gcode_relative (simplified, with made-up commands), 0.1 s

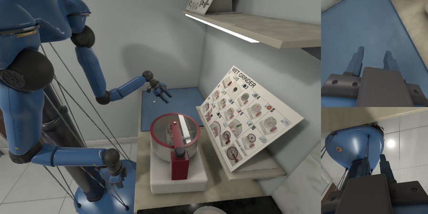R 204 -216 -16, -1 0 -100, 0 -100 0, 26. L 519 272 165, 61 -13 -78, -52 -81 -27, 48. Base. Camera 409 -620 758, 4 80 -59, 100 -8 -4

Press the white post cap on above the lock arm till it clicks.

T2 G91 G1 X-9.6 Y23.3 Z-11.7 A-2.0 B0.6 C6.9 S47.6
